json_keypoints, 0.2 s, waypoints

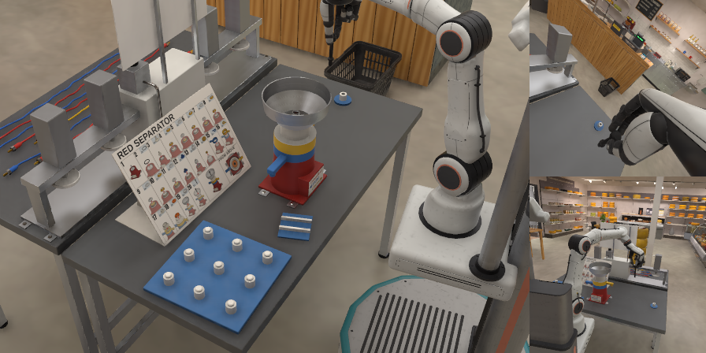R 535 -351 1124, 0 -2 -100, 10 -99 2, 16, tips 22 44 177, 34 80 178, 8 84 178, -14 61 79, -31 59 72. Base. Camera 53 1395 2086, 28 -71 -65, -93 -37 0
{"arm": {"points": [535.3, -348.0, 1244.3, 533.4, -332.5, 1123.9, 537.2, -368.8, 1124.7], "thumb": [21.7, 44.3, 176.6], "index": [33.6, 79.9, 178.3], "middle": [8.3, 84.2, 177.8], "ring": [-14.3, 61.4, 79.4], "little": [-31.2, 59.2, 72.5]}, "base": [0.0, 0.0, 0.000]}

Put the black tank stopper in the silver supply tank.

{"arm": {"points": [537.0, -302.5, 1271.6, 534.8, -293.3, 1151.5, 538.6, -314.9, 1151.7], "thumb": [22.5, 53.7, 174.5], "index": [32.6, 75.1, 176.8], "middle": [8.1, 79.3, 175.9], "ring": [-14.4, 61.7, 78.8], "little": [-30.7, 59.1, 72.7]}}
